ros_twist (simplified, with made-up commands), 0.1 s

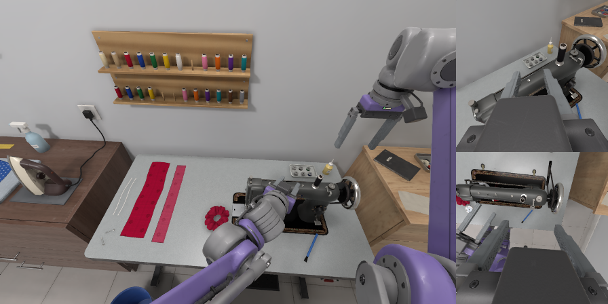R 442 -317 433, 0 0 -100, 0 -100 0, 80. L 413 -169 278, 77 -46 -45, -51 -86 0, 40. Camera 39 5 795, 69 5 -72, 7 -100 0

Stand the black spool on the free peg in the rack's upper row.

right_twist: {linear: {x: 0.000, y: 0.000, z: 0.000}, angular: {x: 0.00, y: 0.00, z: 0.00}}
right_gripper: {position: 0.080}
left_twist: {linear: {x: -0.006, y: -0.161, z: -0.053}, angular: {x: -0.24, y: -0.39, z: -0.25}}
left_gripper: {position: 0.040}
